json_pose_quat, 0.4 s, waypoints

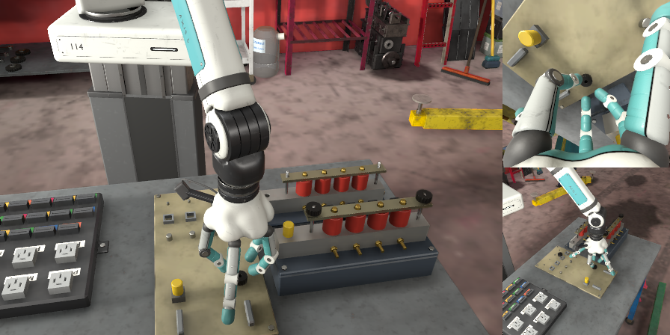R 544 320 913, 0 0 -100, -25 97 0, 31, tips 0 -24 147, 111 -36 131, 14 19 147, -14 19 146, -111 -36 131. Camera 1068 368 1477, -81 -5 -58, -6 100 1
{"arm": {"position": [0.544, 0.320, 0.913], "rotation": [0.000, 0.126, -0.992, -0.002], "gripper": 0.031, "thumb": [0.000, -0.024, 0.147], "index": [0.111, -0.036, 0.131], "middle": [0.014, 0.019, 0.147], "ring": [-0.014, 0.019, 0.146], "little": [-0.111, -0.036, 0.131]}}

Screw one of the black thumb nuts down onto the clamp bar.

{"arm": {"position": [0.545, 0.320, 0.888], "gripper": 0.032, "index": [0.113, -0.036, 0.129], "little": [-0.114, -0.037, 0.128]}}
